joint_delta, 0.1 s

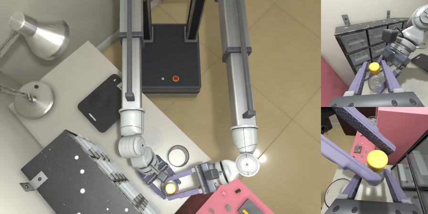R joints -2 168 208 32 -59 130, 945 -31 130, 50 47 -73, 68 -73 0, 58. L joints 0 220 206 68 -74 96, 942 -36 217, 28 -89 -36, -96 -30 0, 40. Torso joints 765. Camera 903 -61 974, -28 0 -96, 0 100 0

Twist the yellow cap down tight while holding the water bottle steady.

R500500500500500500489 L488480480479617555500
